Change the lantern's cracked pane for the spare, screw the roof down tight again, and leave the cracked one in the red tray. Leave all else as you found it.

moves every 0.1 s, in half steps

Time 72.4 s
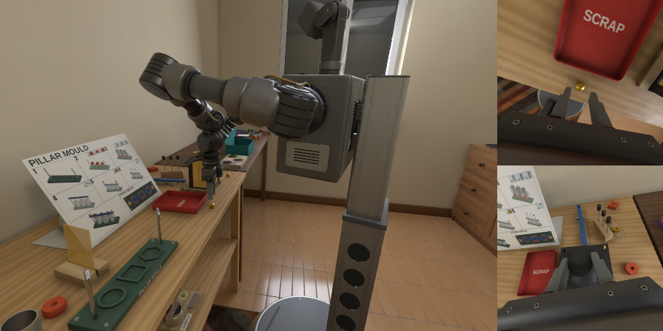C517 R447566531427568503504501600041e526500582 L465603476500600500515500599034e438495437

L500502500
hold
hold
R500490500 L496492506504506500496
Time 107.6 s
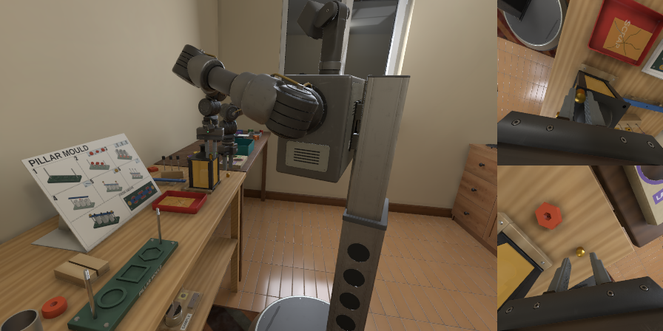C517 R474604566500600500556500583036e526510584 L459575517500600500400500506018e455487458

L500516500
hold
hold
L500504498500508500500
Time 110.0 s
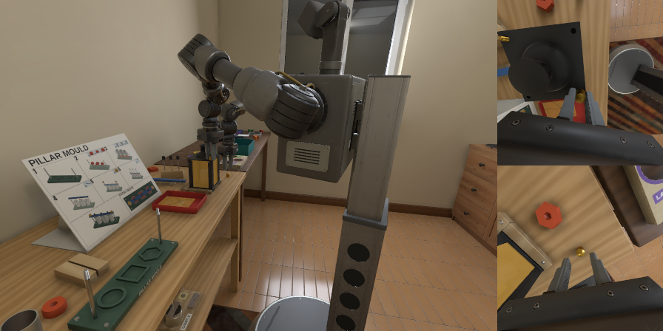C517 R474604566500600500556500583036e526510584 L459577516500600500582500442018e460479460

L502504502500612498500e502494498
L502504502500612498500e500498498
L502504502500610500500e502496500
L502504502500604500510
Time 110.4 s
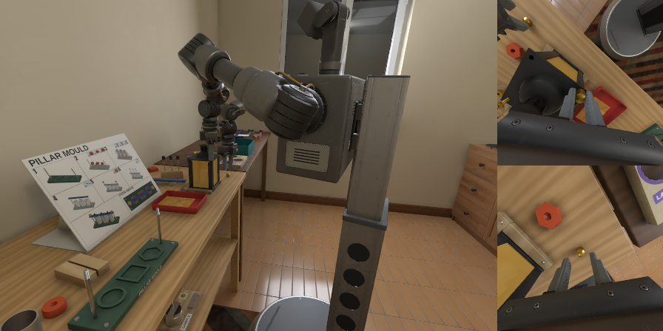C517 R474604566500600500556500583036e526510584 L459577516500600500517500401018e460479460

L502504502500568500500
L502504500500520500500
L500502500500460500500
L498502498500412500500
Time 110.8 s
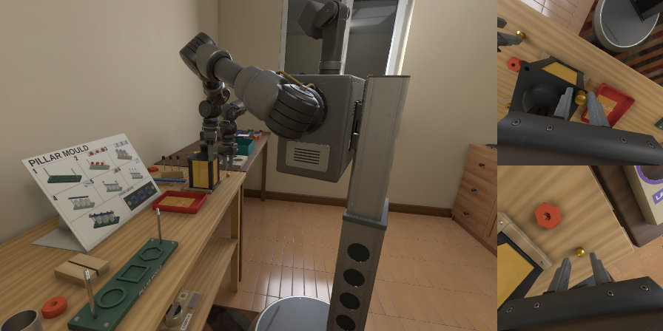C517 R474604566500600500556500583036e526510584 L459577517500600500516500401028e461478460

L500502500500388500500
L500502500500384500500
L500502500500382500500
L500500500500382500500
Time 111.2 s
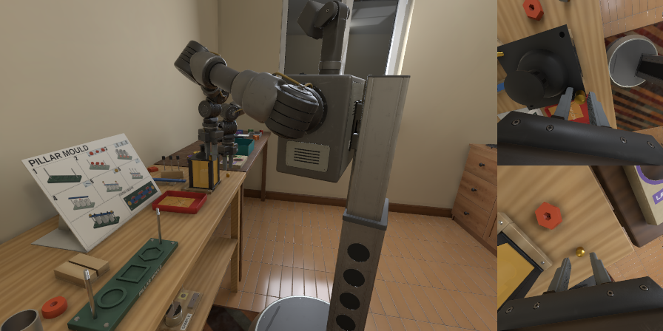C517 R474604566500600500556500583036e526510584 L459577517500600500584500445028e457484459

L500502500500384500500
L500502498500382500500
L500502498500384500500e492510496
L500502500500384500500e498502498
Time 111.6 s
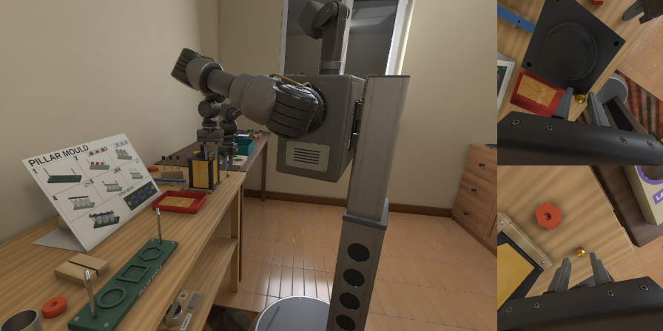C517 R474604566500600500556500583036e526510584 L459577516500600500597500525028e454489458

L500502500500384500500e502494500
L502502500500384500500e502494500
L500500500500384502500e502492500
L500502500500382500500e502494500
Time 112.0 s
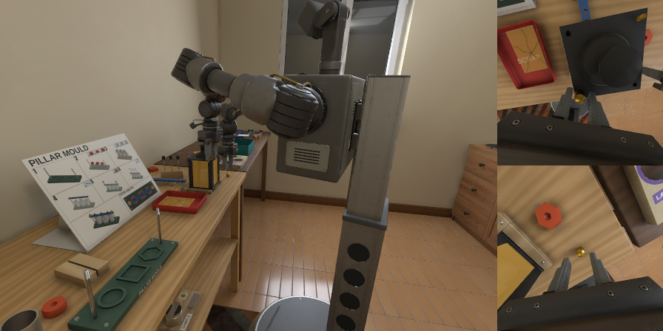C517 R474604566500600500556500583036e526510584 L459577516500600500556500583028e454489458

L500502500500384500500e500496498
L500502500500382500500e502494500
L500502500500382500500e502494500
L500502500500384500500e502494500
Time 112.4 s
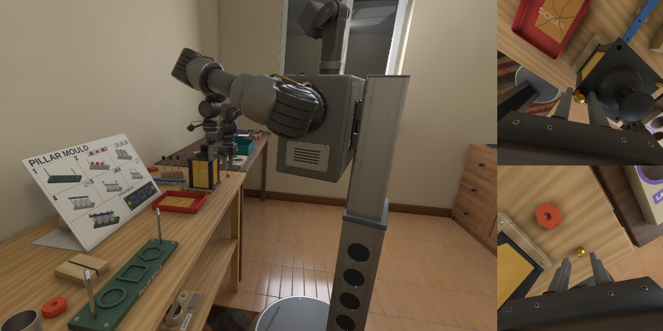C517 R474604566500600500556500583036e526510584 L459577517500600500467500595028e454489458

L500502498500382500500e502494500
L500502498500382500500e500496498
L500502500500382500500e502494500
L500502500500384500500e500496498
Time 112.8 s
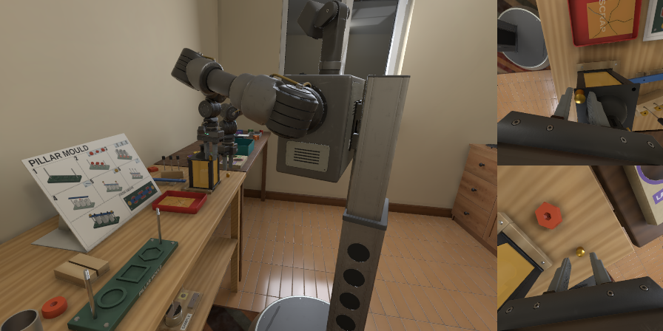C517 R474604566500600500556500583036e526510584 L459577517500600500408500539028e454489458

L502500500500384500500e502496500
L500502500500384500500e502494498
L500502500500382500500e500496498
L500502500500392500472
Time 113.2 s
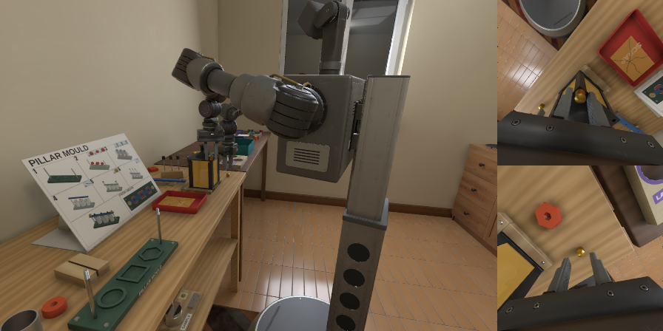C517 R474604566500600500556500583036e526510584 L459577517500600500409500459028e454489458

L500502500500428500500
R500502500 L500502498500468500500
hold
hold
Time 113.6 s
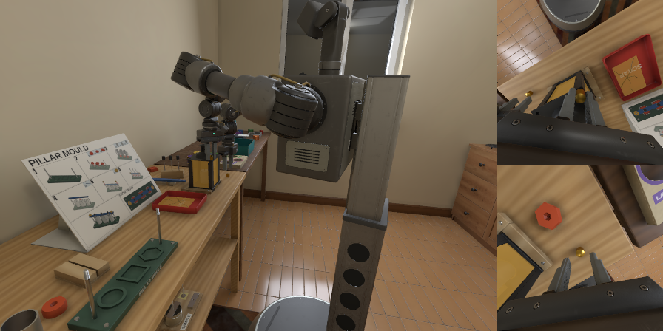C517 R474604566500600500556500583036e526510584 L459577517500600500421500439018e453491458

hold
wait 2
L502502500500546500500
L502502500500592500500e510470498
L502502500500616500500
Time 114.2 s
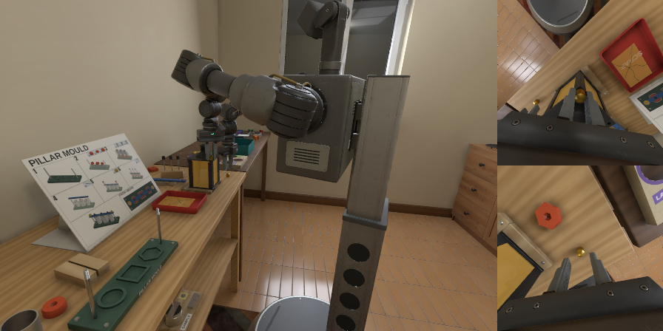C517 R474604566500600500556500583036e526510584 L459577517500600500406500466018e454489458

L500502500500618500500
L500502498500618500500e516466502
L500502498500618500500
L500502498500616500500
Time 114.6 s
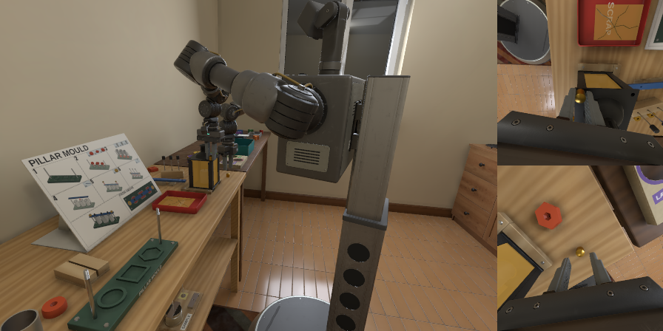C517 R474604566500600500556500583036e526510584 L459577517500600500412500547018e457483459

L500502500500618500500
L498502500500616500500
L498502500500616500500e512482504
L498502500500616502500e506490502
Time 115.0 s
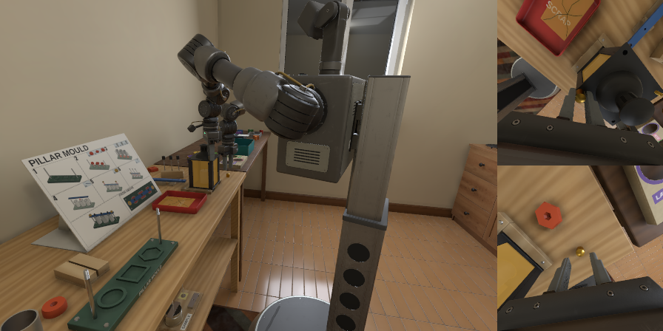C517 R474603566500600500556500583036e526510584 L459577516501600500476500597018e460479459

L498502500500616502500e500496498
L498502500500618502500e500498498
L498502502500616500500
L498502502500618500500e504494500
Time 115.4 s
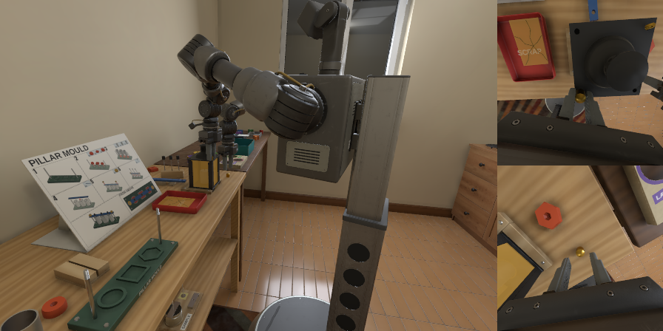C517 R474604566500600500556500583036e526510584 L459577516500600500554500584018e460479460

L498502502500618500500e500496498
L498502502500616500500e498498498
L500502502502616500500e500494498
L500502502502616500500e502494498
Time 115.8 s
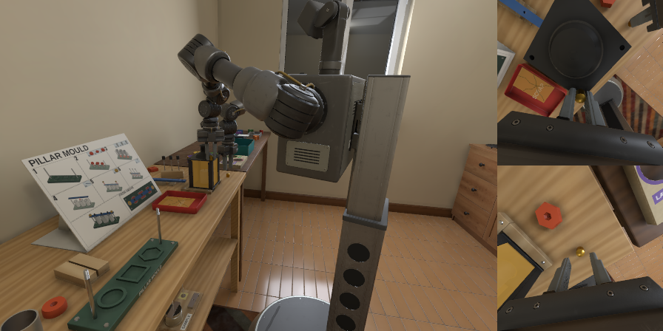C517 R474604566500600500556500583036e526510584 L459577516500600500599500516018e460479460

L500502502500618500500e502494498
L500502502500618500500e502496500
L500502502500616500500e500498498
L500502502500616500500e500498498
